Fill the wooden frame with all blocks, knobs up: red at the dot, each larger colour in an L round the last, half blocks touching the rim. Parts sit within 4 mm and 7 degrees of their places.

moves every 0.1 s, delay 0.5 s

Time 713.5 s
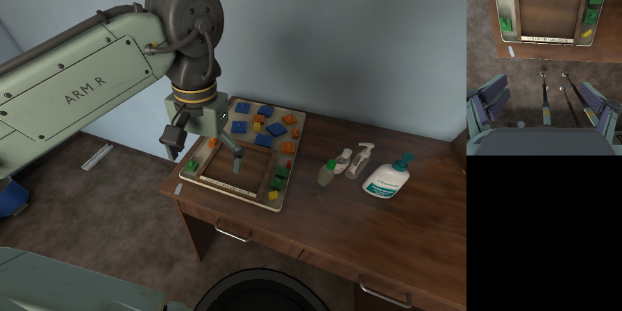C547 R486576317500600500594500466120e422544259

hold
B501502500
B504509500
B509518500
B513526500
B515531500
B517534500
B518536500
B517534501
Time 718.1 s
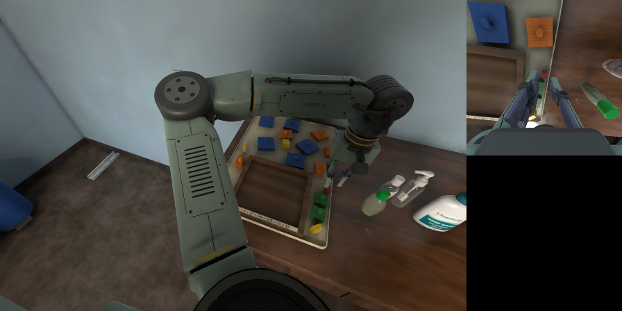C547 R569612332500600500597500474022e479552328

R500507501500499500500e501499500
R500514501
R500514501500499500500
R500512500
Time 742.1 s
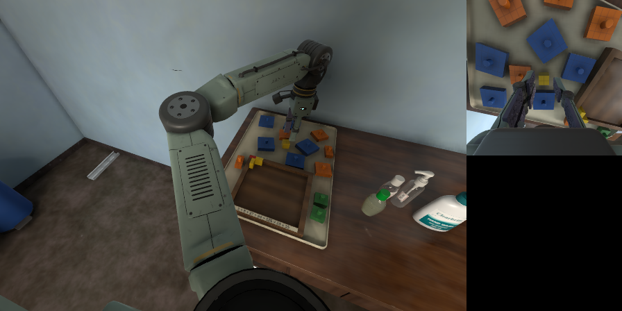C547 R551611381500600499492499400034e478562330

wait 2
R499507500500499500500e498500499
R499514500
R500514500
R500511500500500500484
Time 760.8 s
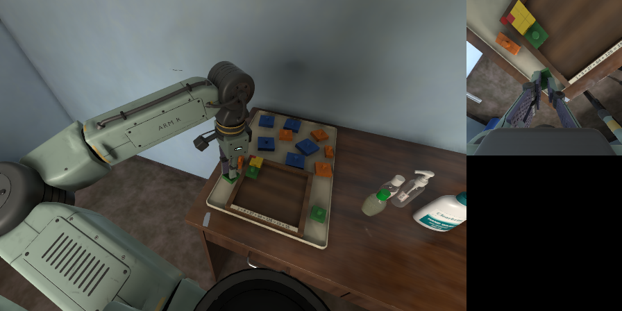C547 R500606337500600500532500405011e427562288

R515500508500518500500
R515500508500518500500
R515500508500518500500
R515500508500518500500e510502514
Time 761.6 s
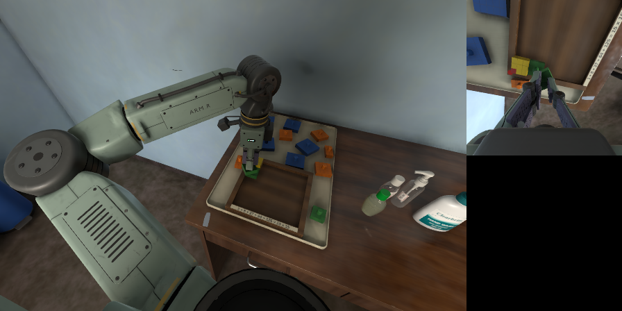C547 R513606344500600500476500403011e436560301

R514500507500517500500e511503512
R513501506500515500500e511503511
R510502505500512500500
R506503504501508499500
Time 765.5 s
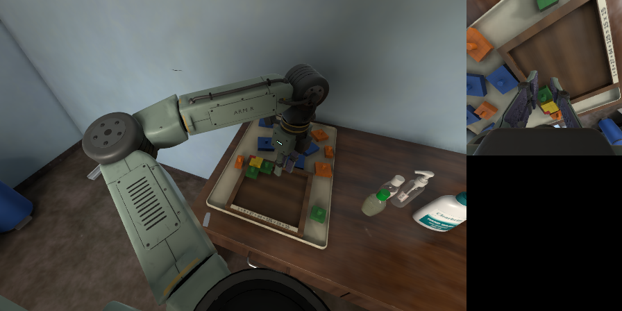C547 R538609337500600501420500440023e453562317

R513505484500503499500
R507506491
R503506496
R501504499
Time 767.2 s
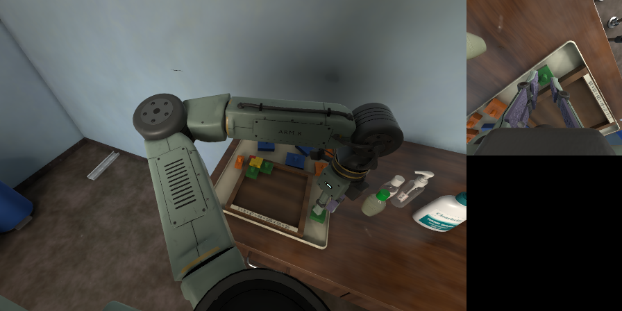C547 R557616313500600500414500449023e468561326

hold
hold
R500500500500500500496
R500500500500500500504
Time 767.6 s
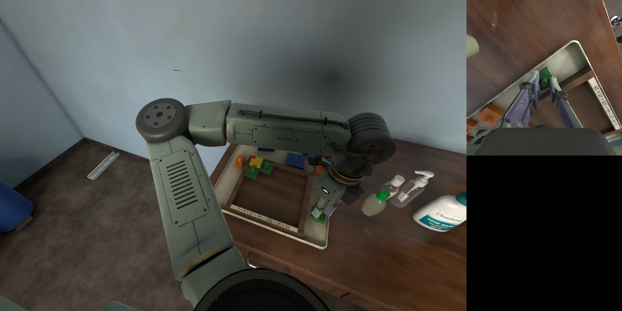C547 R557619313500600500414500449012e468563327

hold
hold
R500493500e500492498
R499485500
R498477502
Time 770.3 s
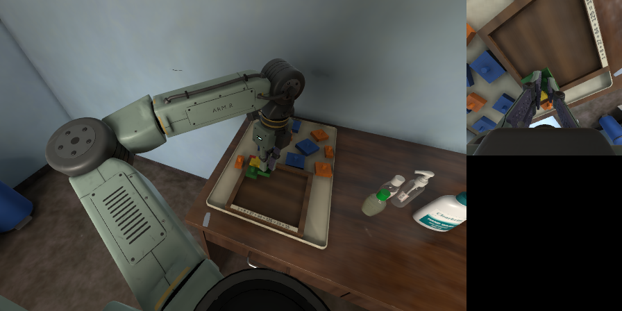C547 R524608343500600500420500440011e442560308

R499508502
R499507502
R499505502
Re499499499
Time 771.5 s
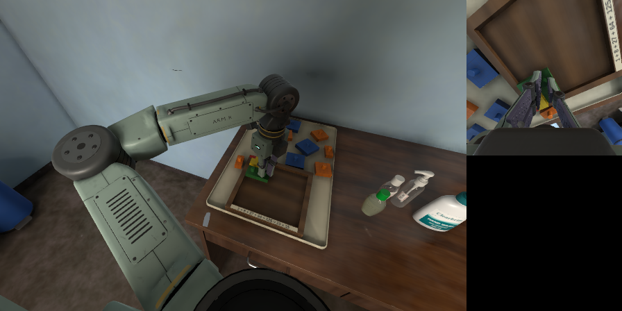C547 R523616344500600500421500439011e441565308

R500487500
R503485501
R508487503500500500506
R519492509e517491514
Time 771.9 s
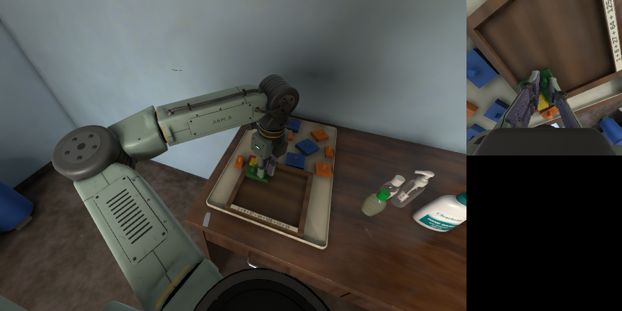C547 R523616344500600500421500439017e441565308

R529498515e526491521
R539500519
R544500520
R547500522
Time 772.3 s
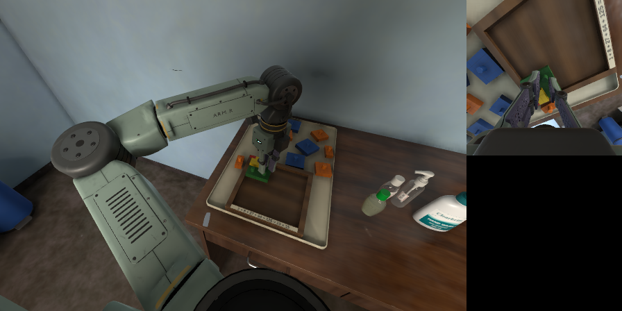C547 R525610345500600500421500439017e443562309

R547501522e545496524
R546501521501500500500
R547500522
R547500522
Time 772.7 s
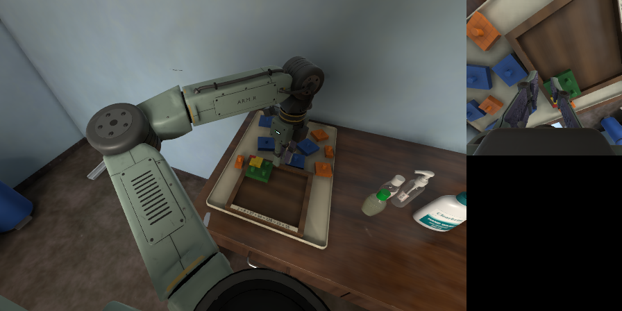C547 R541609352500600499421499439023e457560320

R545500522e548500512
R540501519e543499508
R536502517e538500505
R526504513
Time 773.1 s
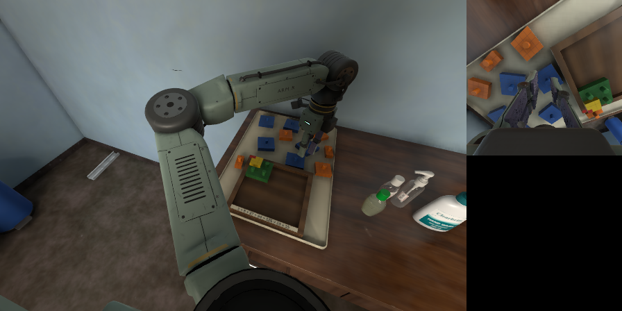C547 R562610362499600499421499438023e478559330

R516506508
R506506504
R502505501
R500504500
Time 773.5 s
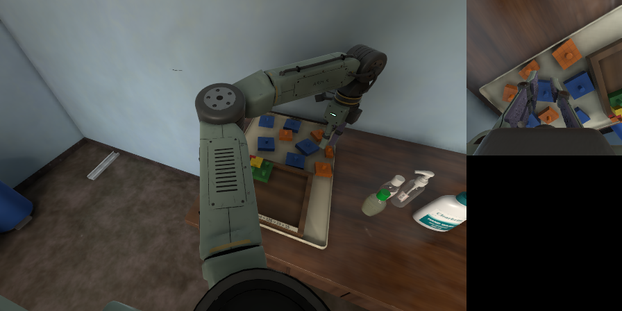C547 R580610370499600499421499439023e498559334

hold
hold
hold
R499507500
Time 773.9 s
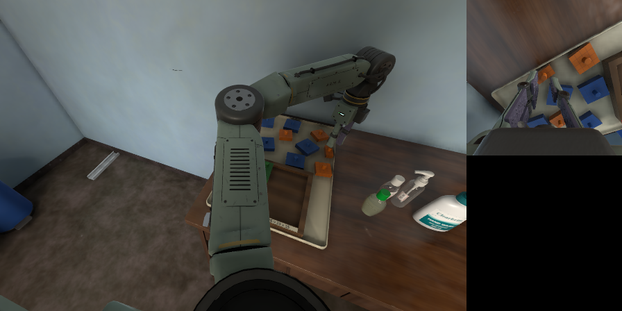C547 R584612372500600500421500439023e503561334

R499514501
R500515501
R500510500500500500485
R500506499
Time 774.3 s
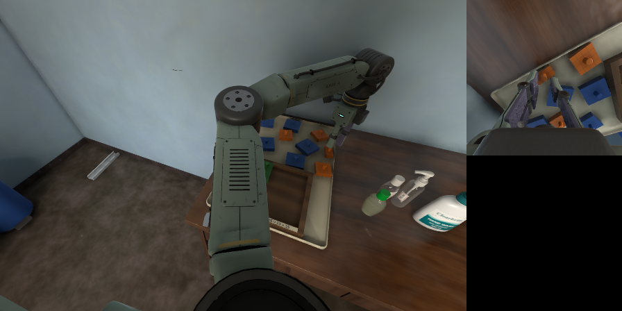C547 R584613372500600500421500439023e503561334

R500503500
hold
hold
hold
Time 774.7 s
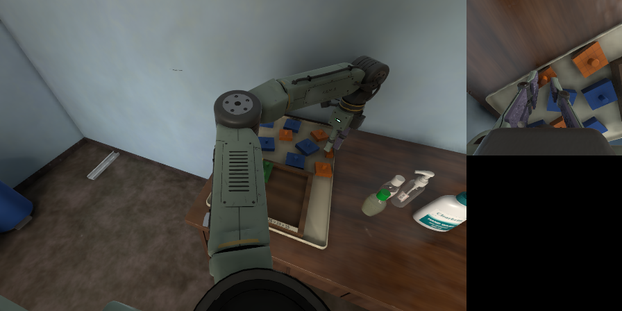C547 R584618372500600500421500439023e502564335

hold
R496492498500501500496
R490484495
R478475490500501500500e477483495
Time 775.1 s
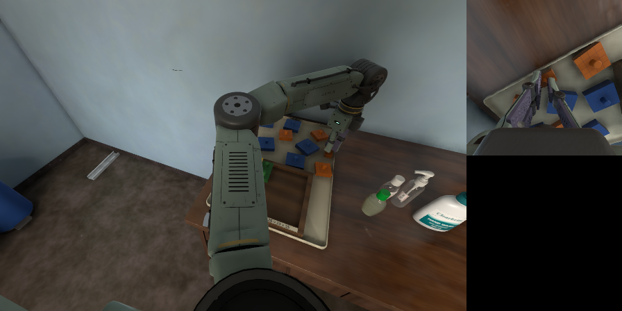C547 R584619372500600500421500438011e502565335

R466472484500502500500
R458477480499503500500
R453488478499503500500
R451496477499503500500e449497484
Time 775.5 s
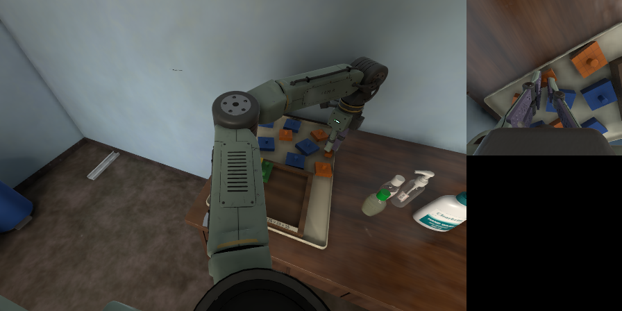C547 R582616371500600500421500439011e500563334

R452499477499503501500
R452499477499503501500
R451500476499503501500
R450501476499503501500e455503473
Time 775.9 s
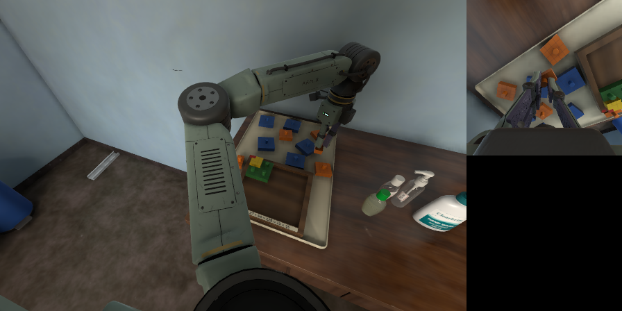C547 R565606363501600501418501442011e481558330

R452501477499503500500e456503469
R452500478499503500500e459505467
R452500478499503501500e462508466
R457501479499503501500e467508467
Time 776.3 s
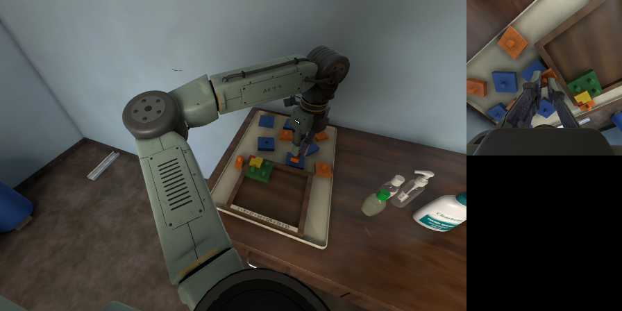C547 R543606353500600501416501446011e459559321

R463503482499503500500e473498466
R475506489499502500500e482488472
R485508493e490493483
R494509497e495501493
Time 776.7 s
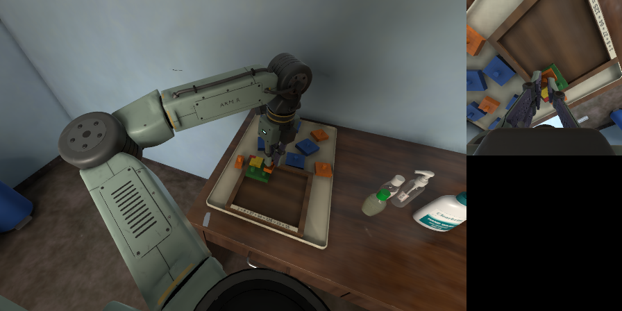C547 R522606343500600501413501450011e441561307

R498508499
R500504500
R500501500
R500501500
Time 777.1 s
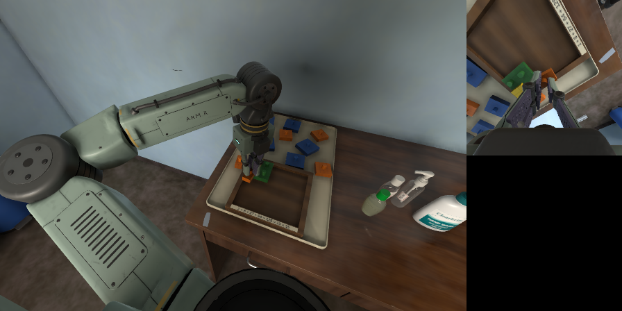C547 R510608338500600500412500452011e432559295

hold
hold
hold
R500500500500496500500
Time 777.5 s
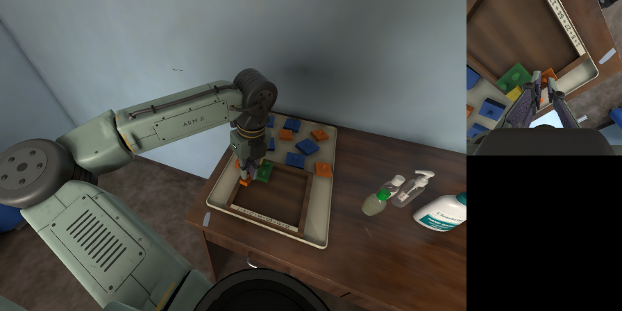C547 R510610338500600500412500452011e431560295

R500500500500493500500
R500500500500491500500
R500500500500491500500
R500502500
R499505500
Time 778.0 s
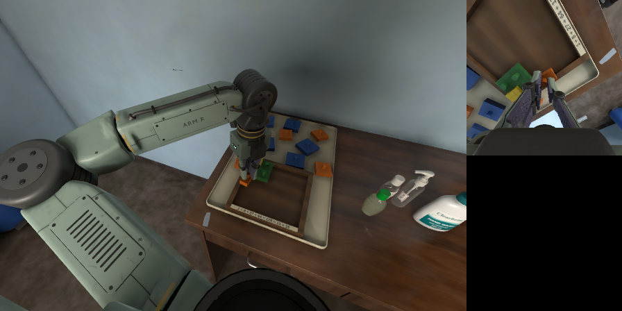C547 R510610337500600500412500452011e431560294

R499510501
R499512502e499503500
R500509502
R499505502
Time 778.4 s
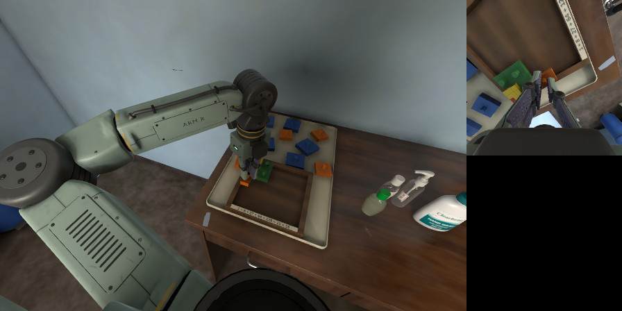C547 R510611338500600500419500441011e431560294

R499503501
R499502501500499500500
hold
hold
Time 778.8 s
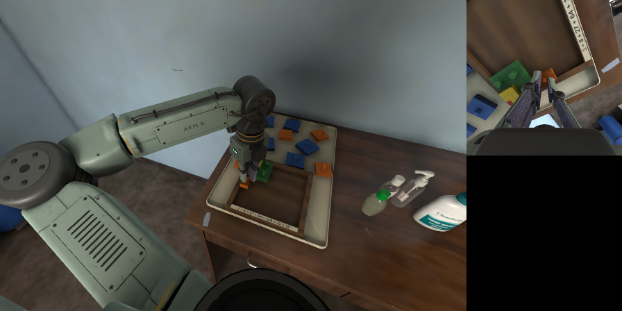C547 R510615338500600500419500441011e431561294

R500500500500500500500
hold
hold
hold
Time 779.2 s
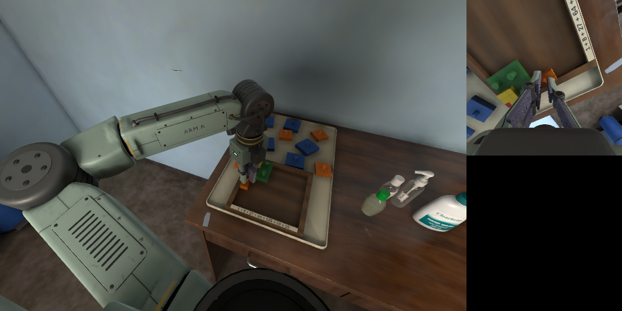C547 R509616338500600500419500441010e431562295

R500500500500500500510
R500500500500500500506
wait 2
R500497500
R500491500
R501486501
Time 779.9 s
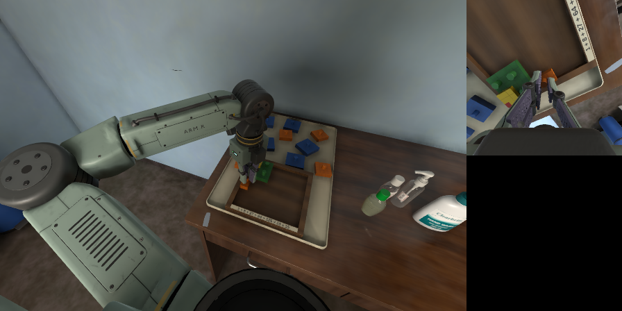C547 R510616338501600500419500441014e431562294

R506485502
R515489503500500501506
R530495506500501501500e520489524
R543499510e529490533
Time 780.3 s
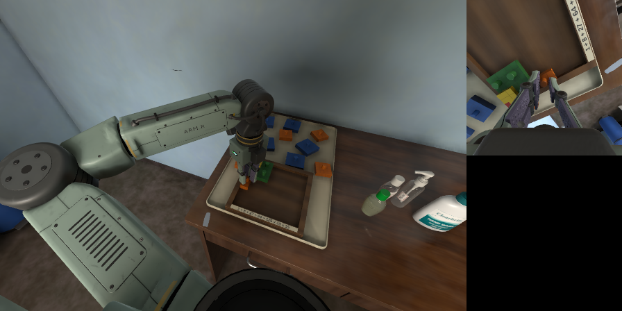C547 R509615338501600500419500441017e431561294

R549501511500501500500e536493537
R552500512e540494536
R555500512e544495535
R555500512501501499500e545496531
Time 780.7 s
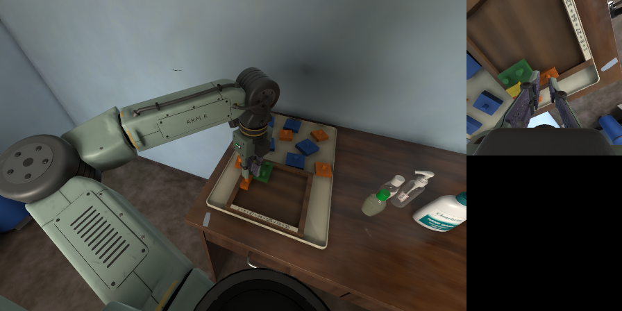C547 R514610340500600500419500441018e436557301

R554500512501502499500e548497528
R553500512e547499524
R550500511500501500500e546500520
R544501510e542502516
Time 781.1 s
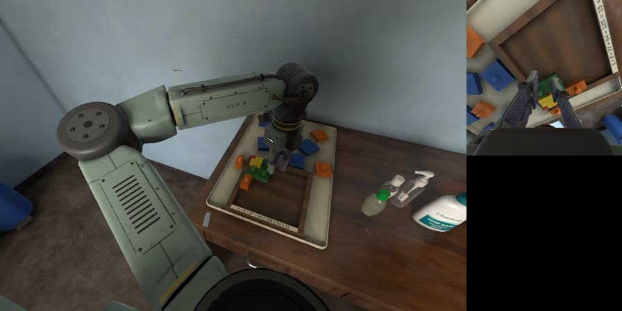C547 R537609344500600499419499442023e455554317

R531504508e529503510
R518507505e515503505
R508507502501501499500
R502505501
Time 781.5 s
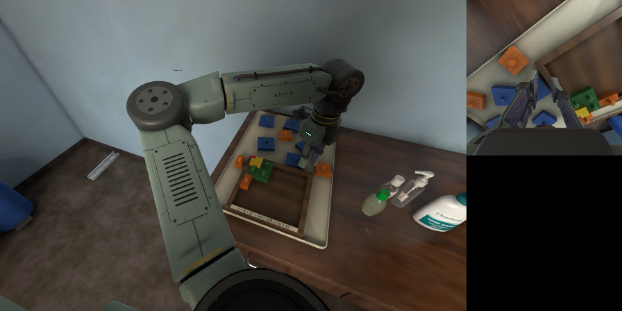C547 R560610349500600500417499444023e476554328

hold
R499501500
hold
hold
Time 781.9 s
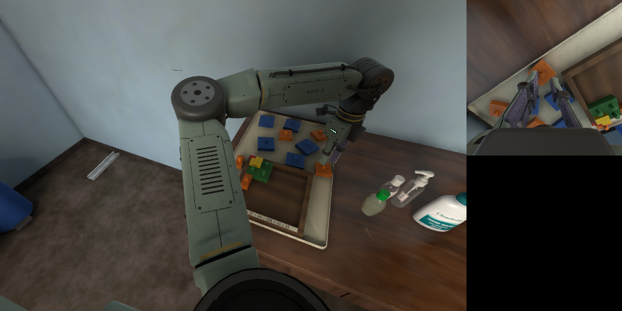C547 R572612352499600499417499444023e485555331

R500507500
R500514500500499500500
R500515500
R500511500500500500485
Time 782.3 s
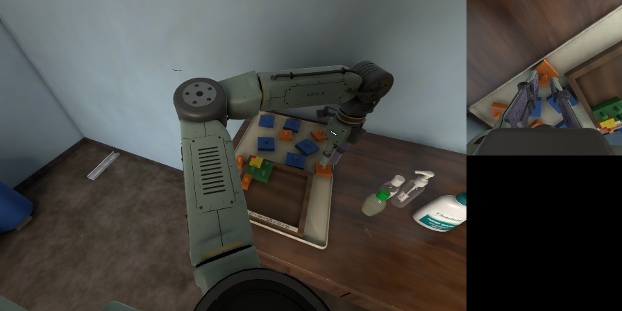C547 R573613352500600500417500445023e485555331

R500506500
R500503500
hold
hold
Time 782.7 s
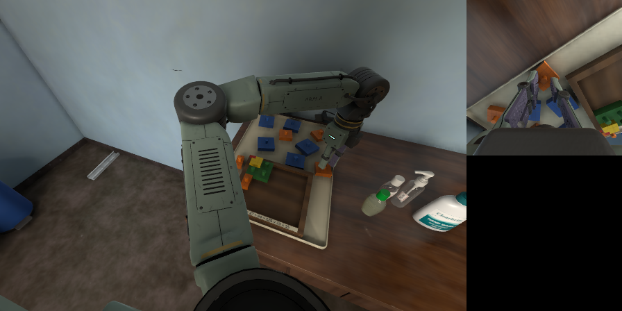C547 R572617352500600500417500444023e485558331

hold
R500500500500500500496
R500500500500500500504
hold
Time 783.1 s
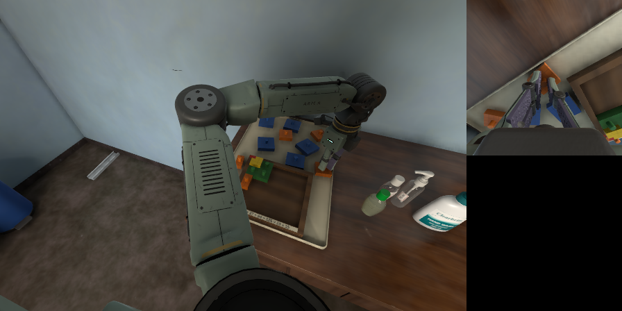C547 R573619352500600500417500444011e485559331

hold
R500493500
R499485500e501490498
R494476498e495485495
R487472495500501500500e488485493
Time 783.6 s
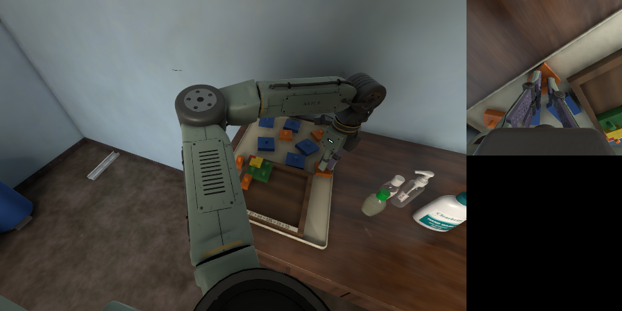C547 R573619352500600500417500444011e485559331

R474477491500503500500e475491490
R463487488499504500500e465494486
R456494486499504500500
R453498483499505500500
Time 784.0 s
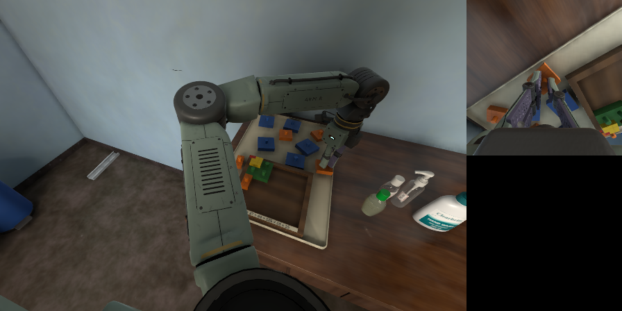C547 R571613352500600500417500444011e484555330

R452501483499505501500
R451501484500504501500e456504473
R451500484500504500500e458503469
R453500484499505500500e461506468
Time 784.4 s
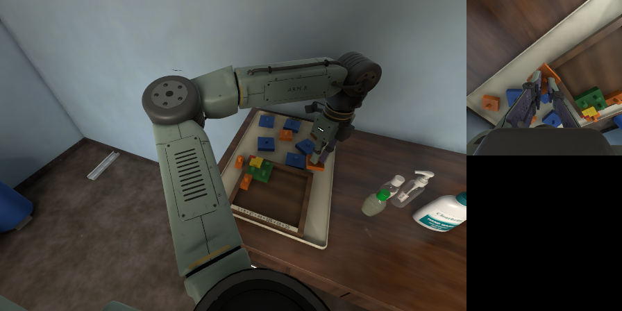C547 R556606347501600500414501448011e469552324

R458502485499504501500
R466503488499503501500
R477506492499503501500
R487508496
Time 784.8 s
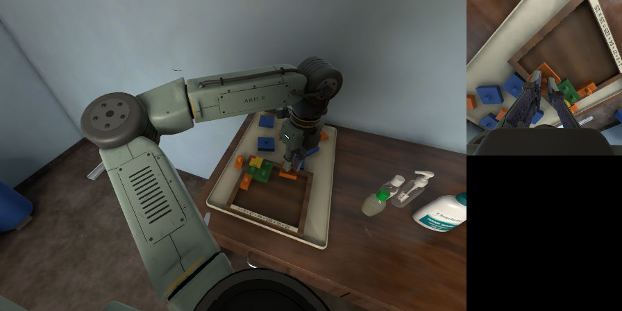C547 R535606340501600501411501454011e449555312

R495509499
R498507500
R500504500
R500502500
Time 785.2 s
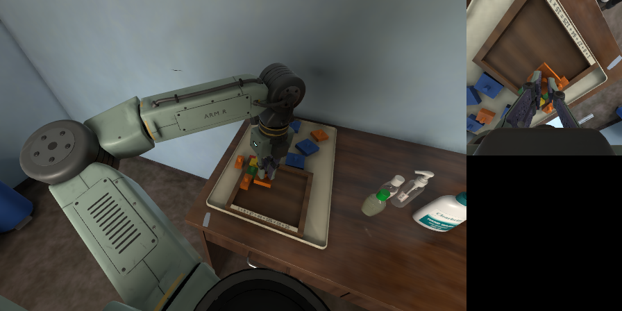C547 R520607334500600500409500459011e436559301

hold
R500501500
hold
hold
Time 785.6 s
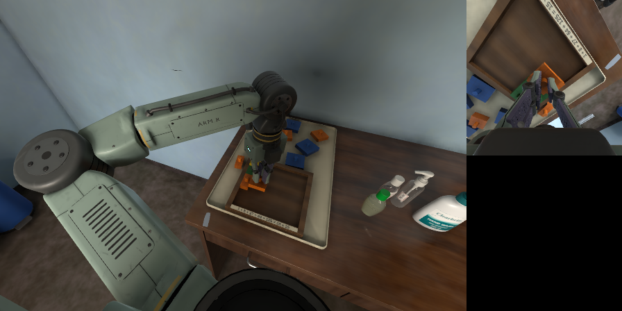C547 R518610334500600500408500460011e435561300

hold
R500505500
R500511500e498503499
R500511501e498503499
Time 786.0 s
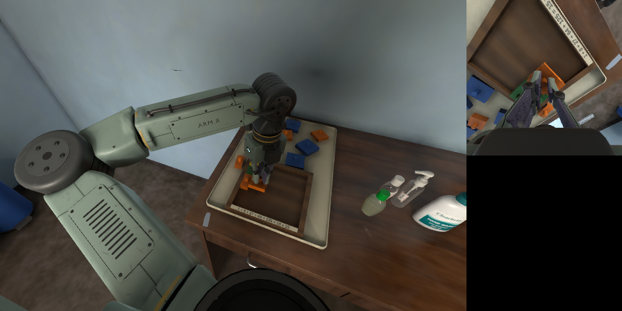C547 R518611334500600500408500460011e435561300

R499508502e499504500
R499505502e499503500
R499503502e498501499
R499502501
R500502501
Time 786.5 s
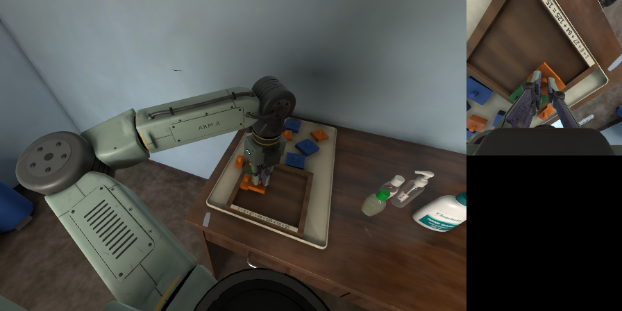C547 R518614334500600500408500460011e435562300

hold
hold
R500501500500500500510
R500501500500500500506
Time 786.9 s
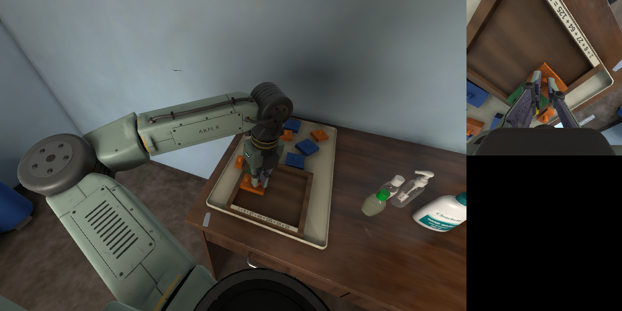C547 R518616335500600500408500460011e435563300

hold
hold
R500496500
R500489500
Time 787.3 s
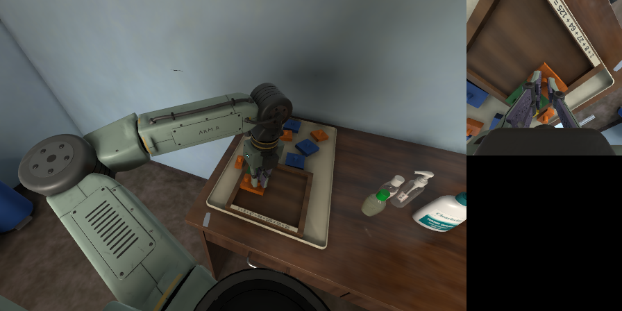C547 R518616335500600500408500460011e435563301

R498485504
R495485510500502500500
R490490521500506500505
R483495534500509500500e501503502
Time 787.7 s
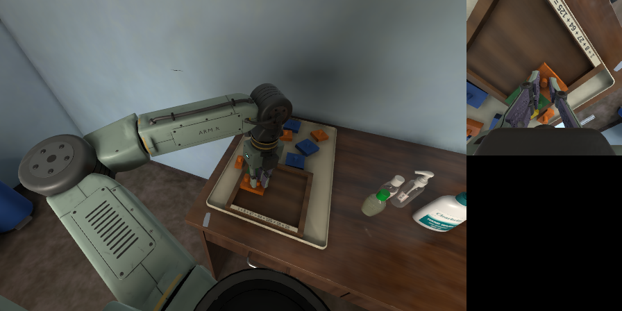C547 R518616335500600500408500460017e435563300

R480500541500510500500e501505503
R480501541500511500500e503504505
R483503535501509500500
R487505525501507500500
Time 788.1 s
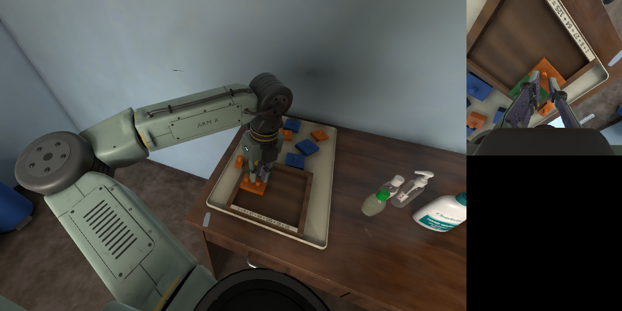C547 R516610338500600500407500462017e435562301

R493506514
R497506505
R499505501
R500503500
